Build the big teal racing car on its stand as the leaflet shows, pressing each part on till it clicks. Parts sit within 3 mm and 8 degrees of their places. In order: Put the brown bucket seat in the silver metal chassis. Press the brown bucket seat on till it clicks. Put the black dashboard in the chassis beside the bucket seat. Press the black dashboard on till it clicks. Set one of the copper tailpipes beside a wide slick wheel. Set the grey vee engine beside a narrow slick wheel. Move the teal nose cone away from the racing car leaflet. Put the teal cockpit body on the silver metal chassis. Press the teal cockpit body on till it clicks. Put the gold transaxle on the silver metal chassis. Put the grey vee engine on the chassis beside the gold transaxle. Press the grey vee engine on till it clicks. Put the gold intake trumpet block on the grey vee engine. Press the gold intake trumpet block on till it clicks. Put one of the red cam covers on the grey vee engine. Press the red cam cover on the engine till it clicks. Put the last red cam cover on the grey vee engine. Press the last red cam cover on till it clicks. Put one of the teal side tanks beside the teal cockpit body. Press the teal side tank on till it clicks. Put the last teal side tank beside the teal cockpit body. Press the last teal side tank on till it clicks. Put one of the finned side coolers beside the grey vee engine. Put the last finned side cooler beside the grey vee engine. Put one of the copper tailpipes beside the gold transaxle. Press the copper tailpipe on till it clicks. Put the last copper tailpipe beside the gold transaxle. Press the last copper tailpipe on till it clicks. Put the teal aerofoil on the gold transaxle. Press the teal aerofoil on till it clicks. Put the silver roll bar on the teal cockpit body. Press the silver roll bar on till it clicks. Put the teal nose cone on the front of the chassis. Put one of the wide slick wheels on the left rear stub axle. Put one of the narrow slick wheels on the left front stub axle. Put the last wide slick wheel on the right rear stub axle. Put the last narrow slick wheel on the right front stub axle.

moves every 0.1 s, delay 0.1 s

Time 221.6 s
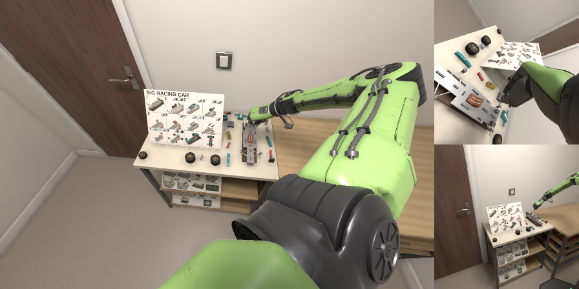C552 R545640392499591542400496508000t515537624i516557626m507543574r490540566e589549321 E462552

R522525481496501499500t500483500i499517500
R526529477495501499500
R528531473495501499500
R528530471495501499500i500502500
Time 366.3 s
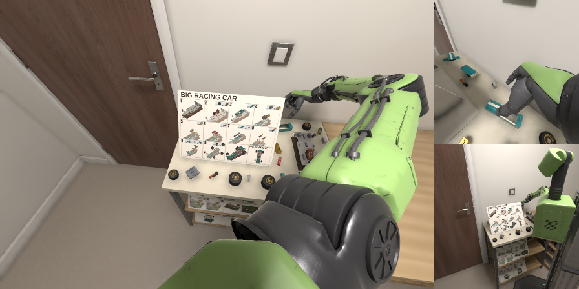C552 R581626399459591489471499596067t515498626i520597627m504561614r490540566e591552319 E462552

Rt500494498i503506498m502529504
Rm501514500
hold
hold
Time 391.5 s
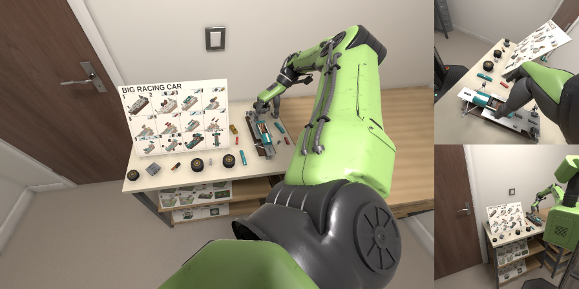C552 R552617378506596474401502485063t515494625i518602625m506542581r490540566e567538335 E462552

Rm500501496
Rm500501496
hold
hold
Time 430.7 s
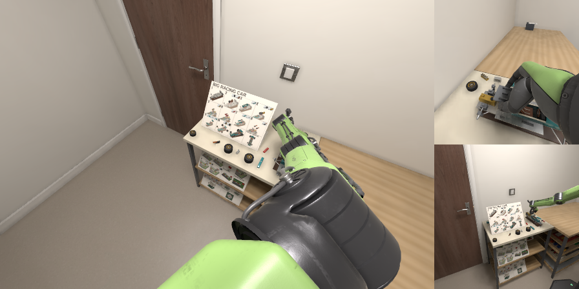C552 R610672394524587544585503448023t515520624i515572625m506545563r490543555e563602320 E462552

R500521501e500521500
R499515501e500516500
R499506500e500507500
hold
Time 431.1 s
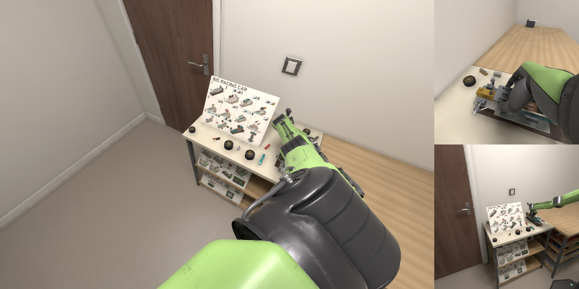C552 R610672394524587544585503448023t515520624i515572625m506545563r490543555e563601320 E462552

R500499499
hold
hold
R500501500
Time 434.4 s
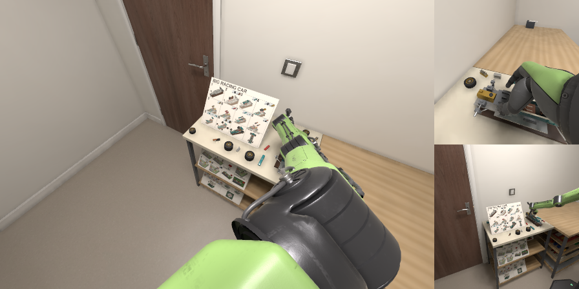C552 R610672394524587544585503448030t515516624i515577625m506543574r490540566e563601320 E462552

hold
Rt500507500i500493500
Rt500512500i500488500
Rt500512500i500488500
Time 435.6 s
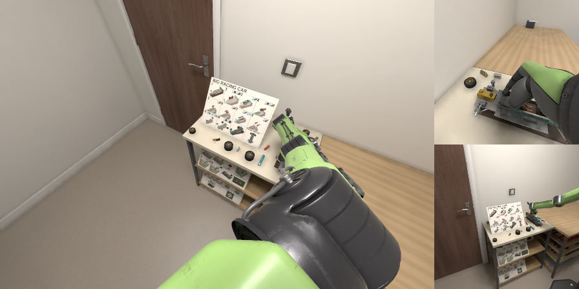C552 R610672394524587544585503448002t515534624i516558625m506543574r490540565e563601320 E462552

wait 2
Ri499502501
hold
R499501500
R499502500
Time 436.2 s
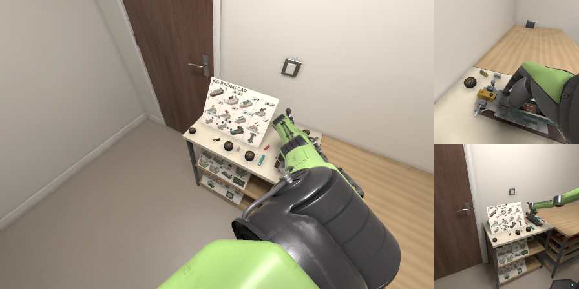C552 R610672394524587544585503448005t515533624i515561626m506544574r490540566e563601320 E462552

R500503500
R500504500
R500505500i500500499
R500507500t499500500e500505499
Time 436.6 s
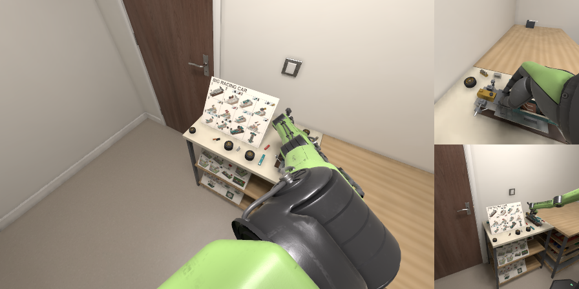C552 R610672395524586545585503448005t516533624i515562626m506544574r490540566e563601321 E462552

R500509500t498500500e501506499
R500510499e500508498
R501501501e500498500 B500500500
Rt497499500i500498500
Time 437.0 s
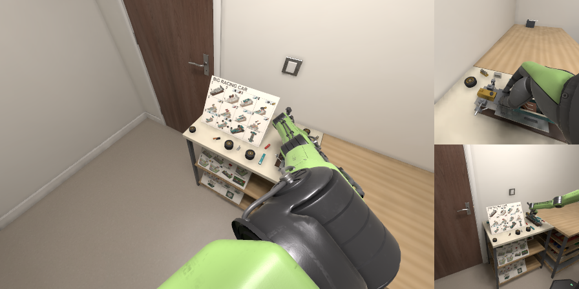C551 R610670396524586545585503448006t516533624i516562625m506544574r490540566e564600322 E462552

R501502501500500500500
hold
hold
Ri500498500
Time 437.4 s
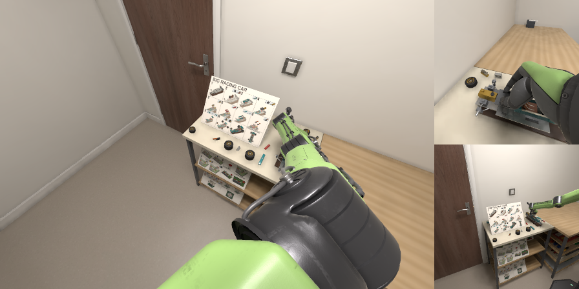C552 R610671395524586545585503448005t515533624i515562626m506544574r490540566e564601321 E462552

hold
Ri500498500
R500503500t498499501i500497499
R500504500
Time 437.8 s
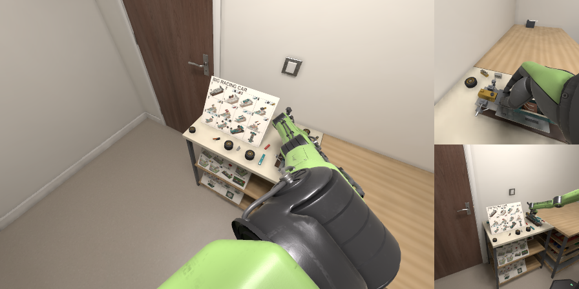C552 R610671395524586545585503448005t515533624i515562626m506544574r490540566e563601321 E462552

hold
R499506500
R499508500
R499509500
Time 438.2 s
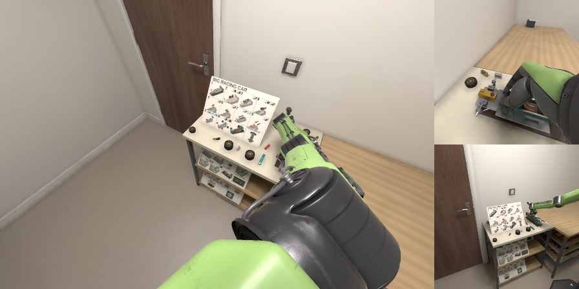C551 R610670396524586545585503448005t515532625i515561625m506544574r490540566e564601321 E462552

R500511499t498499500
R500513499
R500515499e499507499
R500517499t498499500e499510498
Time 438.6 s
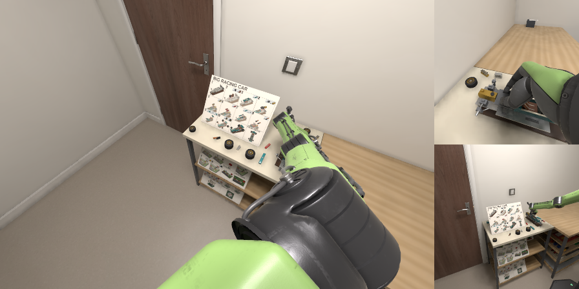C551 R611669397524586546585504448005t515532624i515562626m506544574r490540566e564600322 E462552

R502505504499500500500e500500500
Re500497499
Ri501494499
Rt500499500
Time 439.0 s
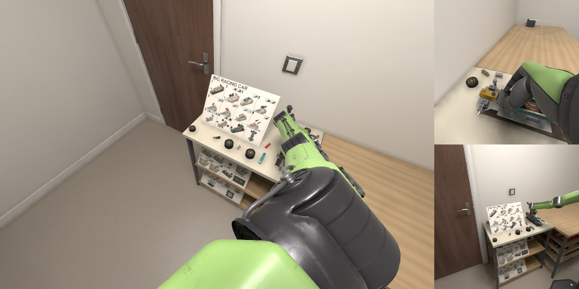C552 R611669396524586545585504448007t514531625i515562625m506544574r490540566e563600321 E462552

hold
R499503500t500499500i500496499
R499493501499501499500t500490500i499506499
R499480501498502496500t501480499i499517498
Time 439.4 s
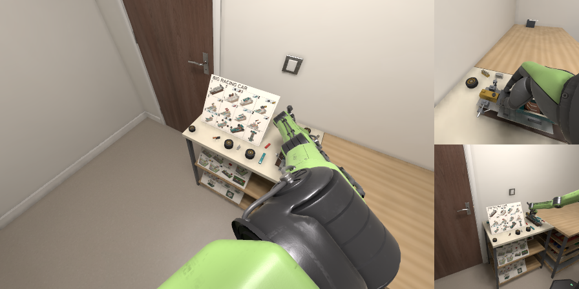C552 R611669396525586545585503448007t514530625i516562626m506544574r490540566e564600321 E462552

R508471503500499494500t501483500i499519499
R519472505502494492500t501492500i500513500
R527479508504489491500i500504501
R529487510505485491500
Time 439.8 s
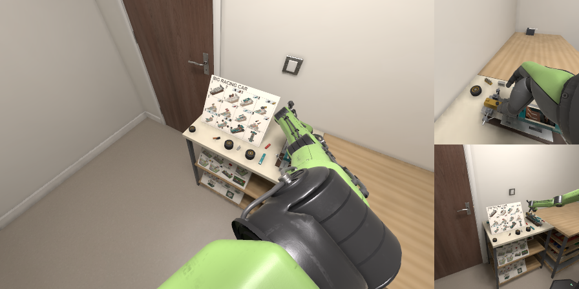C552 R616659398530583547587496452033t515513625i515580625m506544574r490540566e572598317 E462552

R527490512505483493500
R524489512505482494500
R519489510505482494500
R515490509504482494500
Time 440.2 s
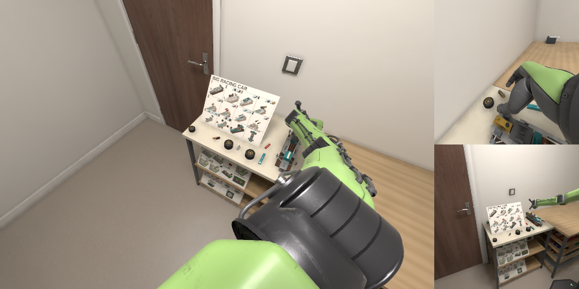C552 R626654403525576560596489473032t515514625i515579625m506544574r490540566e580595312 E462552

R510490510502481494500
R507490510501481495500
R503491509501481495500
R500492507500481496500
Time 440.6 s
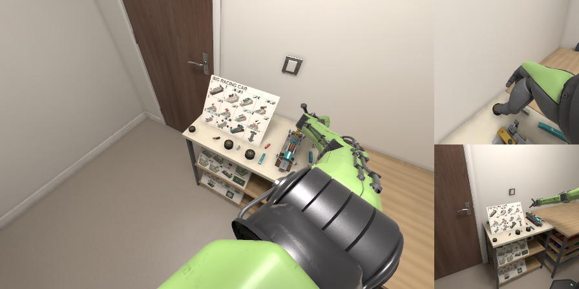C552 R630650407514573567598482499032t515514625i515579625m506544574r490540566e588591308 E462552

R497493505499481497500
R495495503499481497500
R492496502498481498500
R489497501497481498500
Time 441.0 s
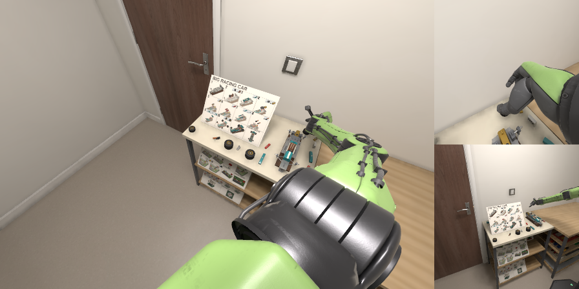C552 R628648409498574567594478527032t515514625i515579625m506544574r490540566e593585306 E462552

R487498500496481499500
R486500498495481499500
R485503495494481500500
R483503494494481500500
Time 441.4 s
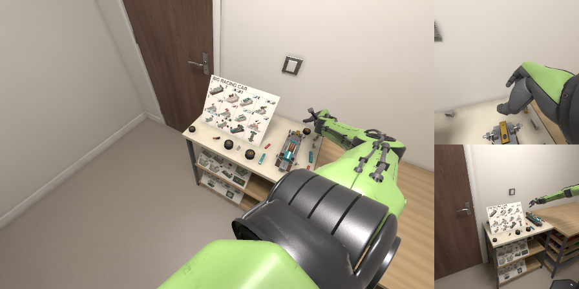C552 R622647409482578560583479552032t515514625i515579625m506544574r490540566e597579305 E462552

R482504491493482501500
R481505489492482501500
R480506486492482502500
R480506484491483502500
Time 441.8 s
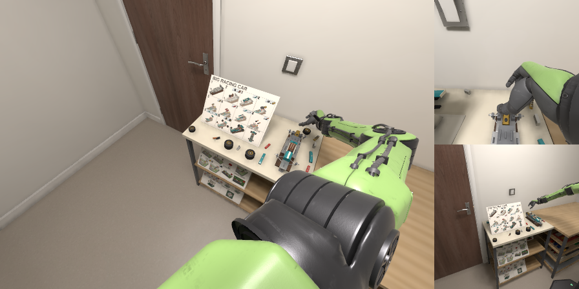C552 R614649404467583545566486574032t515514625i515579625m506544574r490540566e599573305 E462552

R483505483492484502500
R485506484492487502500
R489505487494490502500
R491503491495493501500
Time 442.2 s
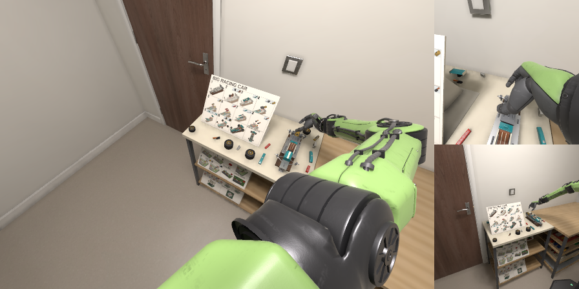C552 R607652397457586527549497587032t515514625i515579625m506544574r490540566e600570305 E462552

R495501494497496501500
hold
hold
hold
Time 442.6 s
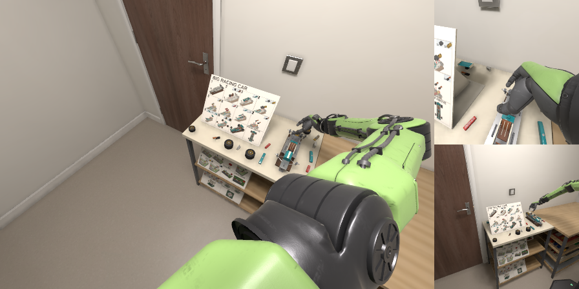C552 R605652395455586522545501589032t515514625i515579625m506544574r490540566e600569306 E462552

hold
hold
B502500495
B506500484
B511500468
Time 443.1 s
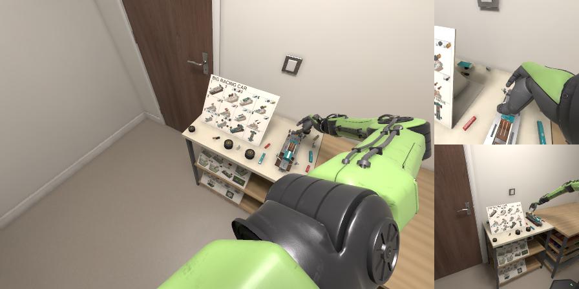C552 R605652395455586522545500589032t515514625i515579625m506544574r490540566e600569306 E462552

R501501500 B516499453
B521499440
R501500499 B525498432
R500500500 B527498425
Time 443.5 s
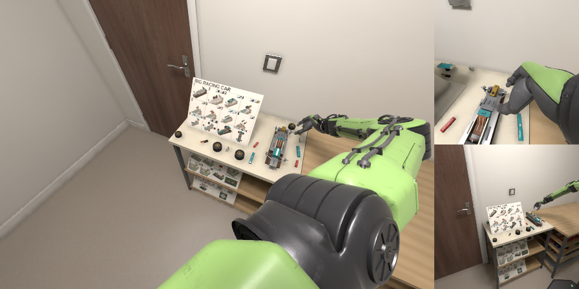C552 R605652395455586522545500589032t515514625i515579625m506544574r490540566e600569306 E462552

R501500500 B528498421
B528498422
B527498425
B524498432
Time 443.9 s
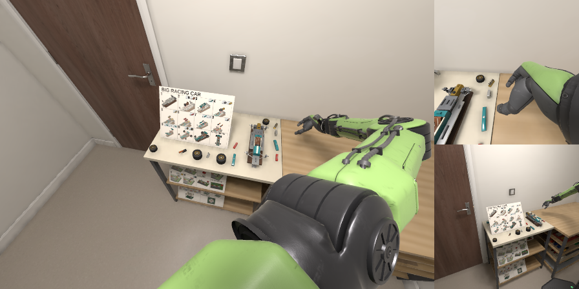C552 R606652395455586522545500589032t515514625i515579625m506544574r490540566e600569305 E462552

B521498442
R499500499 B517499454
B512499470
R498499500 B506499485
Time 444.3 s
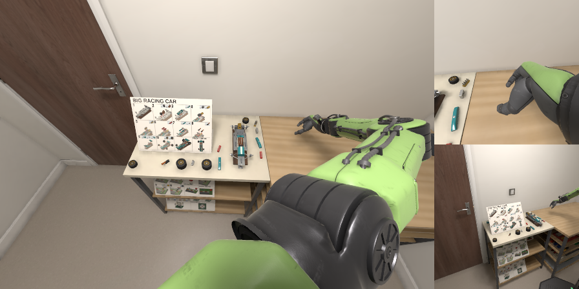C552 R605652394455586522545501589032t515514625i515579625m506544574r490540566e600569305 E462552

R497499500 B506499498
R498499500 B516500506
B531500510
B544500513
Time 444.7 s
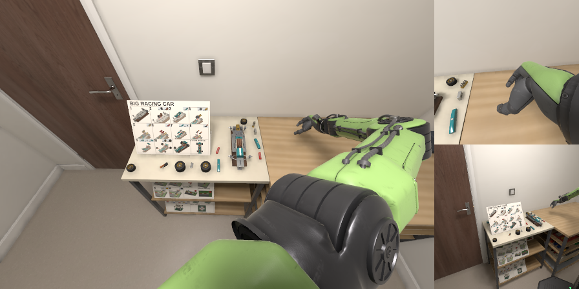C551 R604652396454586523545500589032t515514625i515579625m506544574r490540566e598569307 E462552

B554500515
B561501519
B562501519
B559501517
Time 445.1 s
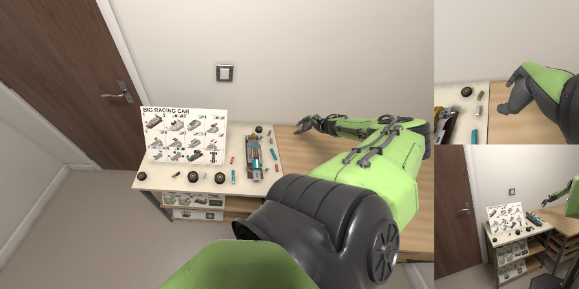C552 R605652395455586522545501589032t515514625i515579625m506544574r490540566e600569305 E462552

B552500513
B542500511
B528500508
B513500505
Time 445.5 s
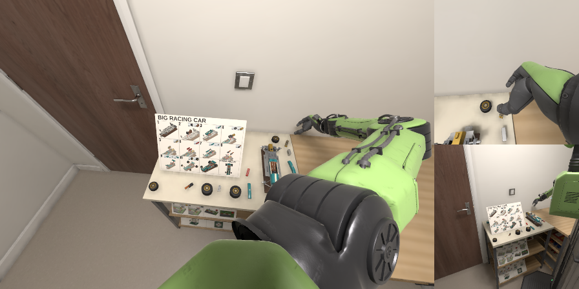C552 R605653394455587522545501589032t515514625i515579625m506544574r490540566e600568304 E462552

hold
hold
hold
hold
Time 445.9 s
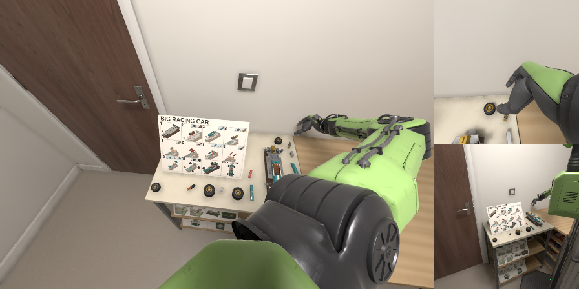C552 R605652395455586522545500589032t515514625i515579625m506544574r490540566e599569306 E462552

hold
hold
hold
hold
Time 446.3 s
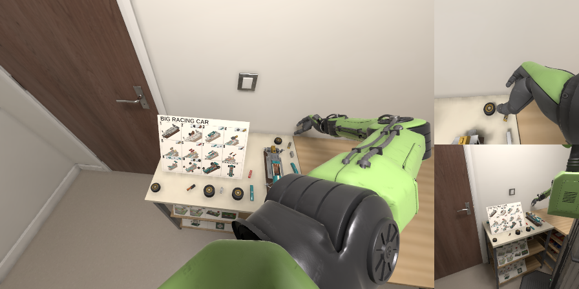C552 R605652395455586522545500589032t515514625i515579625m506544574r490540566e600569306 E462552

R500504500e500504500
R499512500e500512500
R500520500e500520499
R500526500e500525498
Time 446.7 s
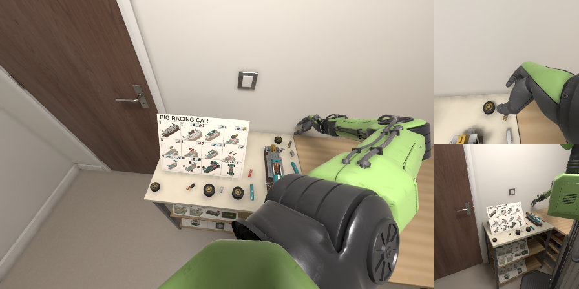C552 R605653395455586522545500589032t515514625i515579625m506544574r490540566e600569305 E462552

R500529501e501528497
R500526501e500526498
R500524501e500524500
R500520502e500520502
